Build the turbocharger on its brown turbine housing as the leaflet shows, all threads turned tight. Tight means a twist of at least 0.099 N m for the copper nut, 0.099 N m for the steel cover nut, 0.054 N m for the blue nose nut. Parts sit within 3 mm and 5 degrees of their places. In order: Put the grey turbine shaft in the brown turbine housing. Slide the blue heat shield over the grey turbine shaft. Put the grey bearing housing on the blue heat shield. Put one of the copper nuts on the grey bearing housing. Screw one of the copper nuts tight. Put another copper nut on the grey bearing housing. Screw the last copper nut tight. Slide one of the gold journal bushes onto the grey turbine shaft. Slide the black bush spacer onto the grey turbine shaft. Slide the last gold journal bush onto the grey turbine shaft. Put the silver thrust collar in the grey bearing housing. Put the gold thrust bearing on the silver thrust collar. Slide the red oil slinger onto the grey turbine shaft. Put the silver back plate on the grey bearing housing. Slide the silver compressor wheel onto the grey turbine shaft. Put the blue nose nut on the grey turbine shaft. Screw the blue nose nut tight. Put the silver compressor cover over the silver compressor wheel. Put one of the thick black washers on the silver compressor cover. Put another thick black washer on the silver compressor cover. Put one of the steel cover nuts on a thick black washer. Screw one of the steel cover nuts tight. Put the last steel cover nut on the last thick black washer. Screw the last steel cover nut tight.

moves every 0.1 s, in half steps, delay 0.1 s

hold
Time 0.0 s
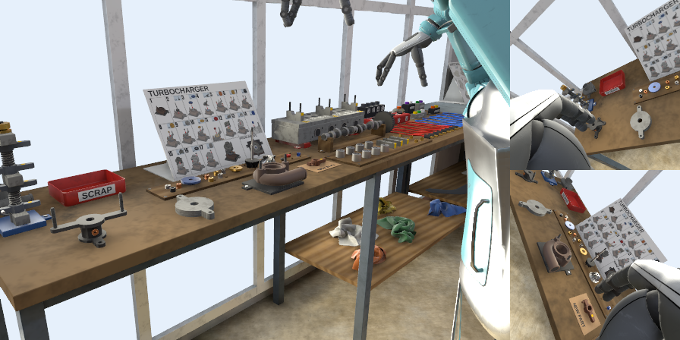C518 R601527544500600500404500527096t515488623i521606624m504606625e666535553 L528490459500600500596500473096t515512623i521394624m504394625e559476388

L500502500
hold
R500502500e509494496 Le498494498
Re516490493 Le497490495
Re518488492 L500500500e495488493
Re520488492 Le496486491
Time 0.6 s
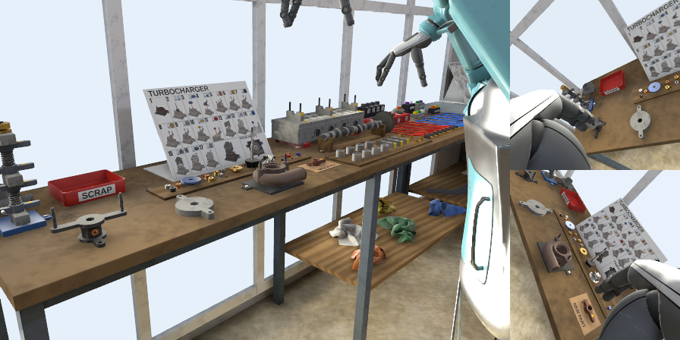C518 R600527544500600500404500527096t515488623i521606624m504606625e667534552 L528490459500600500596500473096t515512623i521394624m504394625e558475387

Re522484491 Le496484491
Re525482489 Le496482491
R500502500e527480487 L500502500e496478489
Re528478485 Le496476489
Re530474486 Le496476489
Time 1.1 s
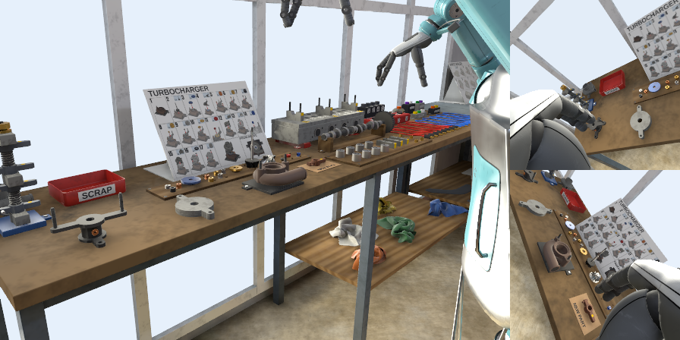C518 R600528544500600500404500527096t515488623i521606624m504606625e673530550 L528490459500600500596500473096t515512623i521394624m504394625e557470385

Re530472486 Le496474489
Re530470486 Le496472489
Re528470485 Le496472489
Re525470487 Le496472491
Re525468487 Le496472491
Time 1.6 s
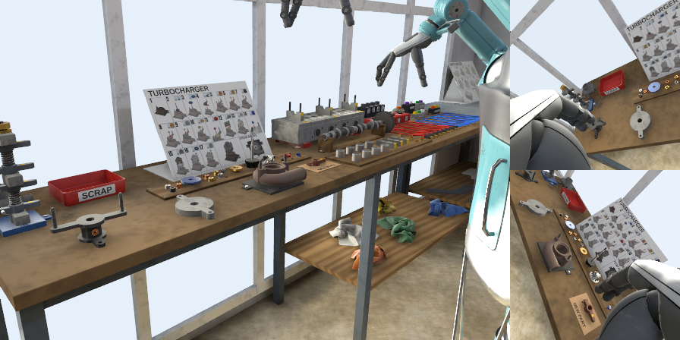C518 R600528544500600500404500527096t515488623i521606624m504606625e681522546 L528490459500600500596500473096t515512623i521394624m504394625e557463382

Re525466487 Le496472491
Re523466487 Le495472493
Re521468488 Le497470493
Re519470490 Le497470493
Re517470489 Le497472495
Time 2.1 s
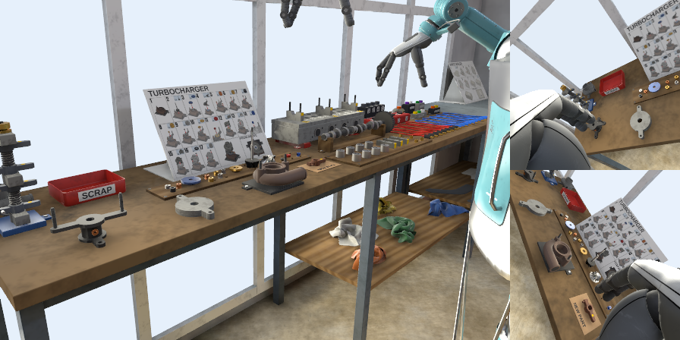C518 R600528544500600500404500527096t515488623i521606624m504606625e687514542 L528490459500600500596500473096t515512623i521394624m504394625e556455380

Re516470491 Le497472495
Re514470491 Le497472495
Re514470493 L500500500e497472497
Re512470492 Le497472497
Re512468492 Le497472497
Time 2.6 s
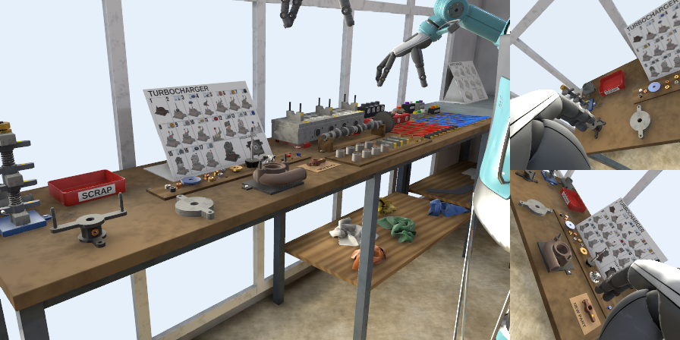C518 R600528544500600500404500527096t515488623i521606624m504606625e691505540 L528490459500600500596500473096t515512623i521394624m504394625e555447379

R500498500e512468492 Le498470500
Re511468494 L500500500e498470500
Re510466494 Le498472500
Re510466494 Le496474501
Re507472495 Le496478501
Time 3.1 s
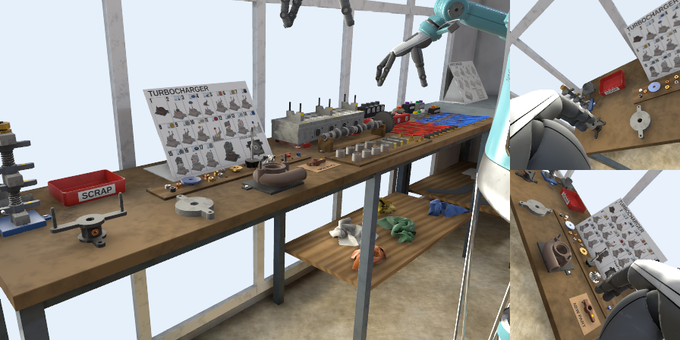C518 R600528544500600500404500527096t515488623i521606624m504606625e694497538 L528490459500600500596500473096t515512623i521394624m504394625e554439379

R500498500e505478497 L500498500e498482502
Re505484497 Le500486500
Re502486498 Le500488500
Re502488498 Le498490500
hold
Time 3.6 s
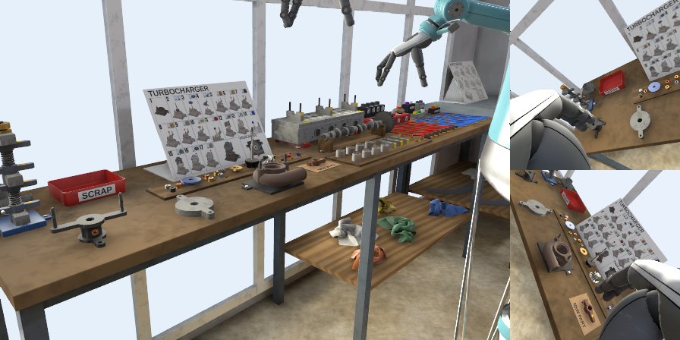C518 R600528544500600500404500527096t515488623i521606624m504606625e696491538 L528490459500600500596500473096t515512623i521394624m504394625e553435379

Re502492498 Le500494500
hold
R500498500
hold
hold
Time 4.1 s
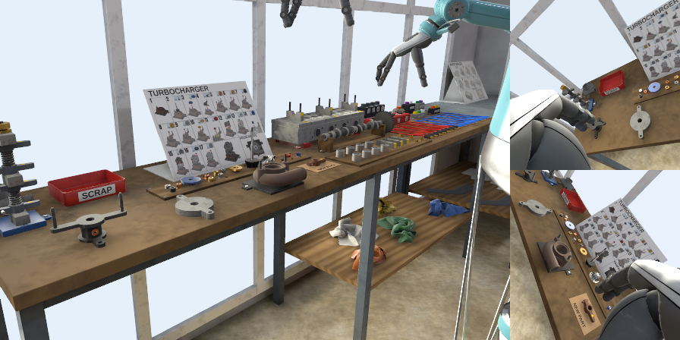C518 R601527544500600500404500527096t515488623i521606624m504606625e696489537 L528490459500600500596500473096t515512623i521394624m504394625e553434379

hold
B503500497
B511499489
B523497478
B534496468
B544495458
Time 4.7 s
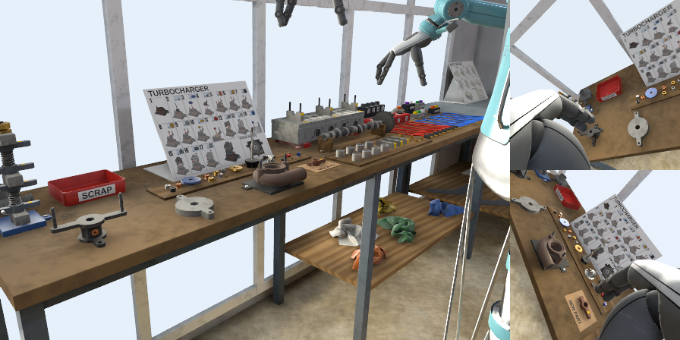C518 R601527548500600500405500532096t515488623i521606624m504606625e695489537 L524490467500600500595500468096t515512623i521394624m504394625e547433384

B552493450
B557492445
B561491441
B563490439
B564490438
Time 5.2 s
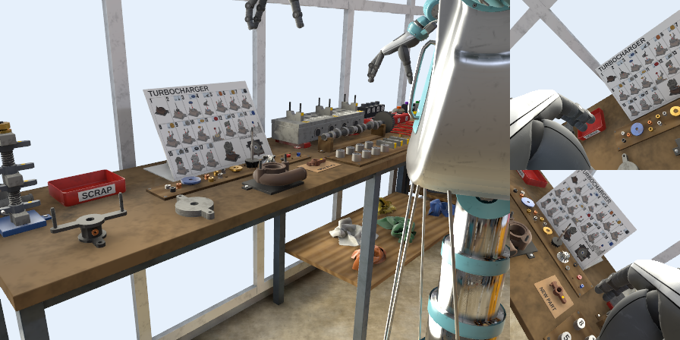C518 R599527570500600500415500553096t515488623i521606624m504606625e689489537 L506490508500600500585500448096t515512623i521394624m504394625e509433424

B562491440
B557492444
B551493450
B543494458
B534496467
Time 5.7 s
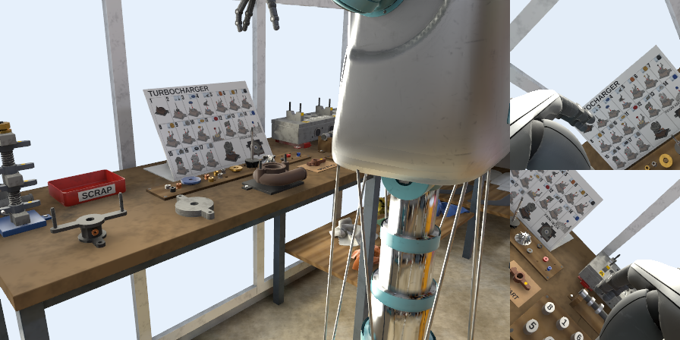C518 R603527588500600500426500568096t515488623i521606624m504606625e685489538 L500490545500600500574500432096t515512623i521394624m504394625e488433458

B524497476
B514499487
hold
hold
hold
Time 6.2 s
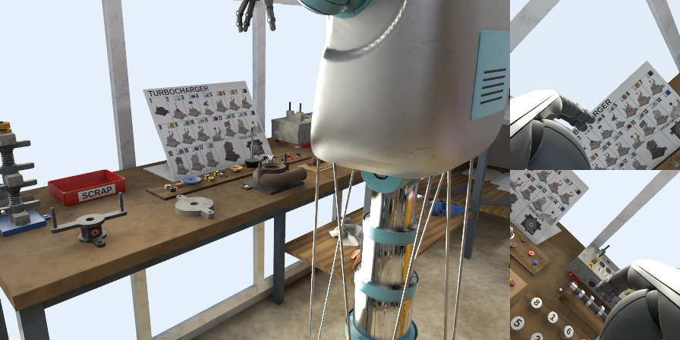C518 R605527593500600500431500572096t515488623i521606624m504606625e684489539 L499490557500600500569500428096t515512623i521394624m504394625e481433475

hold
hold
hold
hold
hold
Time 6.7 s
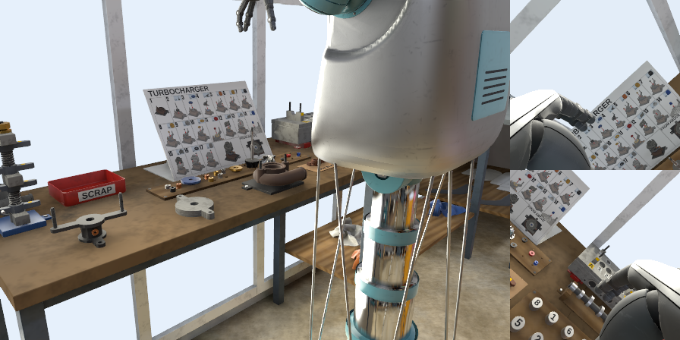C518 R605527593500600500431500572096t515488623i521606624m504606625e684489539 L499490556500600500569500428096t515512623i521394624m504394625e481433474

hold
hold
R488504497500496500500e496510507 L496510491500504500500
R475510493500490500500e490522516 L488524479500508500500
R450520487500482500500e480524537 L475546462500516500500
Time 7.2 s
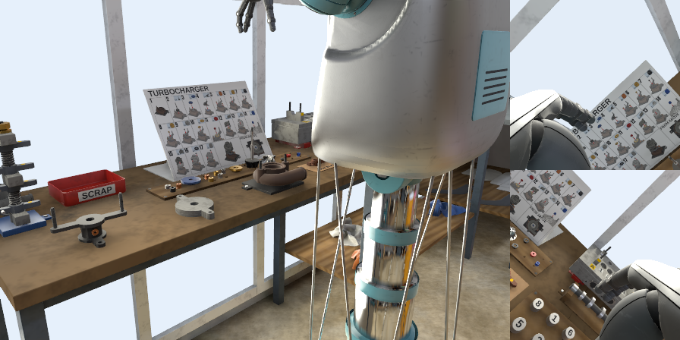C518 R603528592500600500429500571096t515488623i521606624m504606625e683490540 L499491555500600500568500427096t515512623i521394624m504394625e480434473

R427528480500474500500e470526553 L466564448500524500500
R405536475500464500500e458516573 L459580434500530500500
R393540473500460500500e452480592 L454588427500534500500
R393540473500460500500e445432605 L455590425498534500500
R395540473500462502500 L456588427498532500500
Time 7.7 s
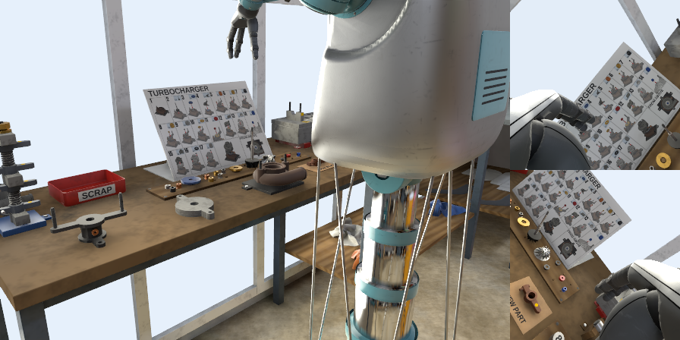C518 R580537586501600500412501547096t515488623i521606624m504606625e674492556 L489511539500600501547501412096t515512623i521394624m504394625e465442459

R403540475500464502500 L459582432500530500500
R409538476500466502500 L461578436500530498500
R411536475500466502500 L461578434498530500500e476546423
R411534475500468502500e362442554 L458584430498532500500e483550419
R423530477498472502500e374460536 L456586427500532500500e488564412
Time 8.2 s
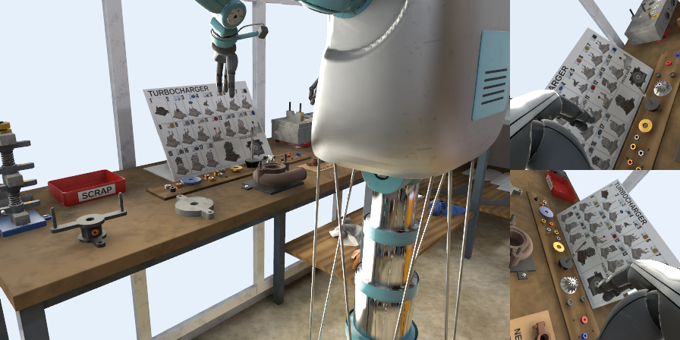C518 R553548580501600501401500514096t515488623i521606624m504606625e638461585 L477535519500600500517500401096t515512623i521394624m504394625e453460433

R447522482498480502500e414476518 L457580432500530500500e491568416
R470512489500488502500 L465568443500526500500e501558437
R489504496 L477546462500518500500e503536458
L488524479500510502500e503516478
R500500500 L493510492e501506494
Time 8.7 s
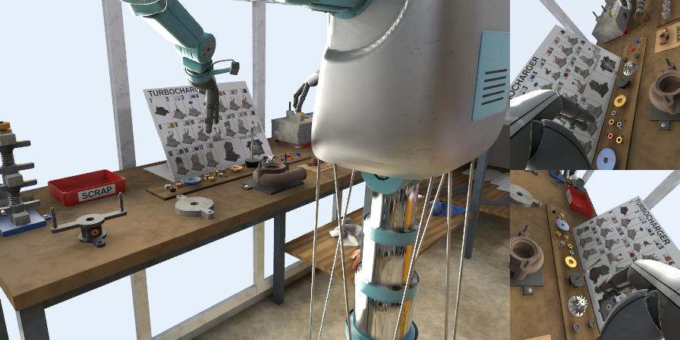C518 R545551577500600500400500503096t515488623i521606624m504606625e625458587 L469551506500600500497500400096t515512623i521394624m504394625e452472417

hold
hold
hold
Le500506498
L502500500e502526490
Le504540482
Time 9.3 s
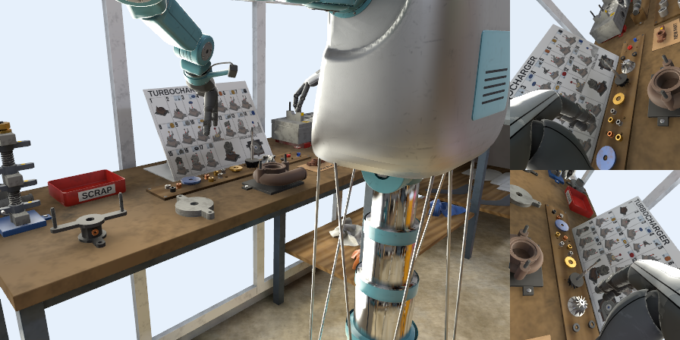C518 R545551577500600500400500504096t515488623i521606624m504606625e625458587 L469551506499600500497500400096t515512623i521394624m504394625e453475416

Le506546483
Le506542483
Le507542485
Le509544486
Le509538488
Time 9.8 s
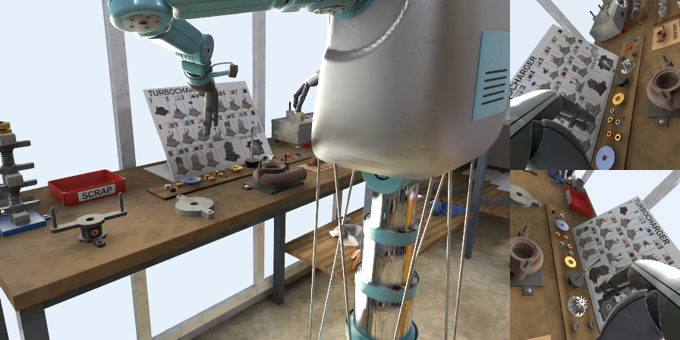C518 R545551577500600500400500504096t515488623i521606624m504606625e625458587 L469551506499600500497500400096t515512623i521394624m504394625e454484413

Le510540490
Le512542492
Le514544493
Le515546495
Le517548496
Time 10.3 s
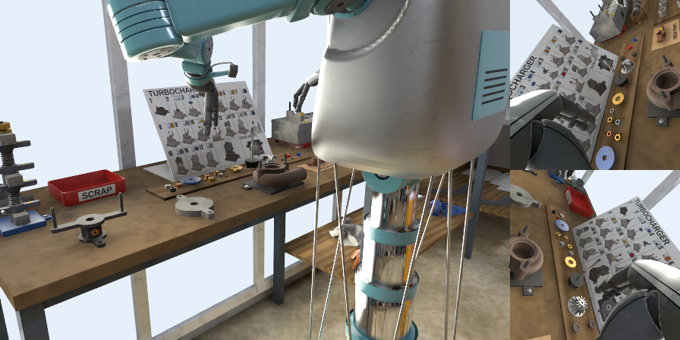C518 R545551577500600500400500503096t515488623i521606624m504606625e625458587 L469551506500600500497500400096t515512623i521394624m504394625e457495410

Le519546498
Le520548500
L500498500500502500500e524554503
Le527558506
L500500500500500500500e533560509
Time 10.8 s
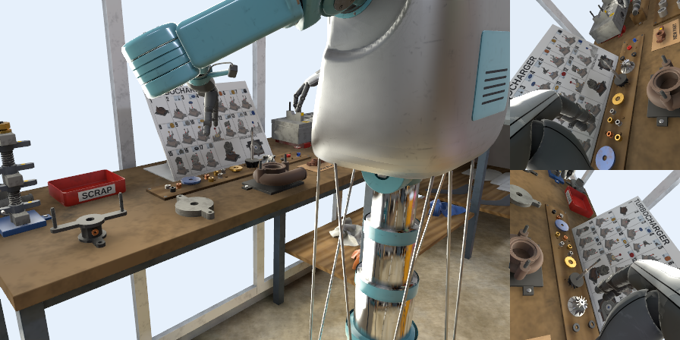C518 R545551577500600500400500504096t515488623i521606624m504606625e625458587 L469551505500600500496500400096t515512623i521394624m504394625e464512410

Le538562514
Le543564519
L500500502e547564527
Le549562531
L500500500e532540521
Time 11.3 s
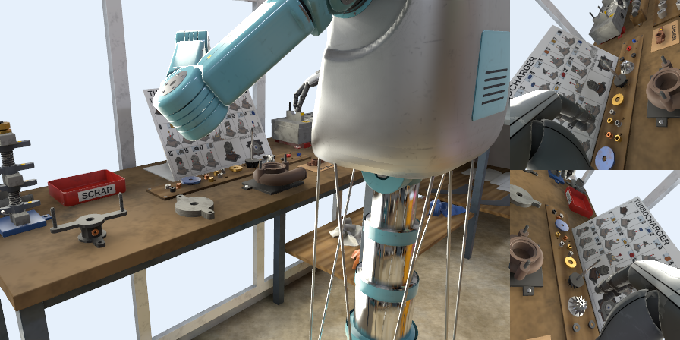C518 R545551577500600500400500503096t515488623i521606624m504606625e625458587 L469551505500600500496500400096t515512623i521394624m504394625e473525414

Le512514509
hold
hold
hold
hold
Re506512501
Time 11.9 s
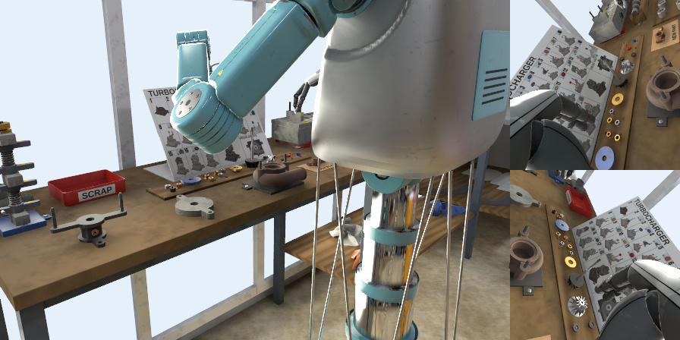C518 R545551577500600500400500504096t515488623i521606624m504606625e625458587 L469551505500600500497500400096t515512623i521394624m504394625e477530417

Re516524501
Re522528501
hold
hold
hold
